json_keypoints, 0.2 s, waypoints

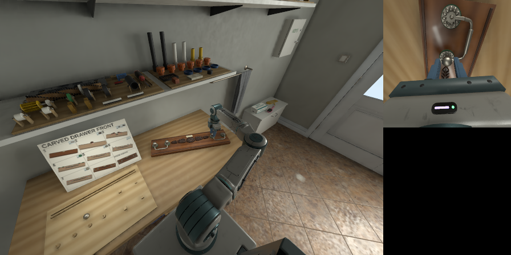R 407 -511 60, 0 0 -100, -94 33 0, 32. Base. Camera -14 94 764, 55 -50 -67, -67 -74 0
{"arm": {"points": [407.5, -511.1, 180.3, 431.8, -519.1, 60.2, 382.9, -502.0, 60.4]}, "base": [0.0, 0.0, 0.000]}

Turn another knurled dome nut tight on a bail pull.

{"arm": {"points": [407.4, -512.3, 179.5, 433.1, -507.1, 59.6, 382.0, -515.0, 59.4]}}
